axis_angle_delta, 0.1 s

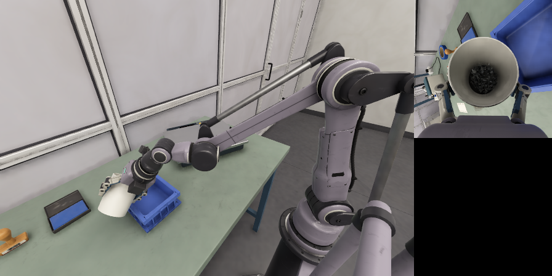R 476 332 137, 55 41 -73, -39 -65 -65, 81. Camera 58 412 548, 55 -64 -53, -76 -65 0

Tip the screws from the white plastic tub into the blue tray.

position: 0.0 0.0 -0.2; rotation: 0.95 0.30 -0.13 3.8; gripper: 7.1
